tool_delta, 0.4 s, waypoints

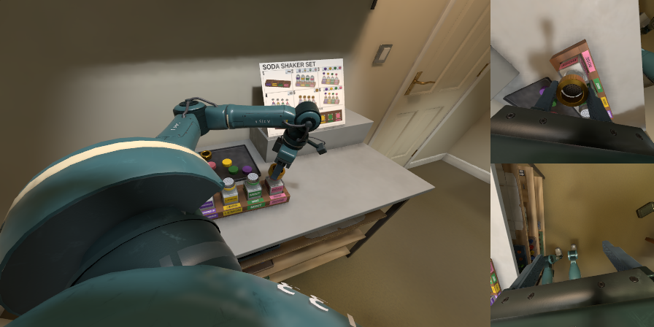R 522 229 26, 0 100 0, 59 0 -81, 110. L 110 377 416, -22 97 10, -41 0 -91, 53. Base. Head 54 40. Camera 509, 0 64 77, 100 0 0

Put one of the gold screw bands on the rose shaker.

R500500500 L497500509500530500490 B500500500 E499500
